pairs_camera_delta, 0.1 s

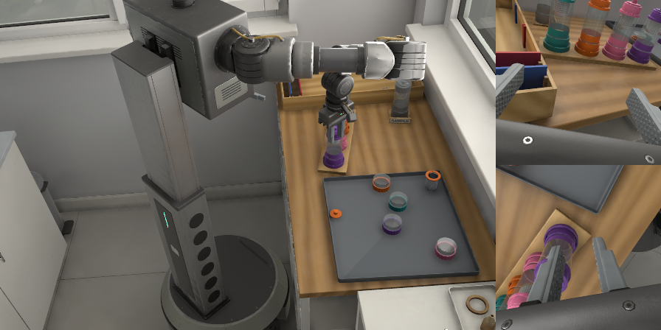R 283 -92 1701, 9 73 68, -79 47 -40, 31. L 81 -299 2078, 90 36 -24, -43 64 -64, 110. Base. Camera 1305, -9 -73 -68

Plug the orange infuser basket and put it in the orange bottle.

R: position x=-2 y=+37 z=-13 rotation rx=-1.3 ry=-6.5 rz=-6.2 | L: position x=+0 y=+0 z=+0 | base forward=+0 left=+0 turn_left=+0.0
